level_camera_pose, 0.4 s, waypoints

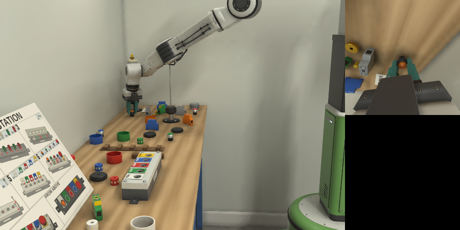R -228 427 1899, -10 97 22, -92 0 -40, 26. Base. Camera 459, -1 23 97, 100 3 0
R443607725490597522408500460026 B500500500

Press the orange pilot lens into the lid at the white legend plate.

R443599725491597522408500461000
